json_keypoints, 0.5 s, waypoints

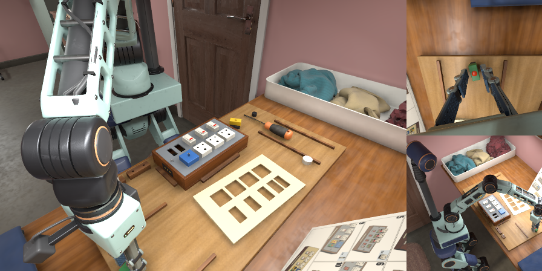R 567 -235 839, 0 0 -100, -92 -39 0, 33. Base. Camera 802 -225 1278, -65 45 -61, 58 82 -1
{"arm": {"points": [567.0, -235.0, 959.4, 590.9, -224.3, 839.3, 542.2, -244.8, 839.4]}, "base": [0.0, 0.0, 0.000]}

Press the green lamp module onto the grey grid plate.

{"arm": {"points": [567.0, -234.9, 959.5, 575.8, -230.6, 839.5, 557.4, -238.3, 839.5]}, "base": [-0.1, -0.2, 0.000]}
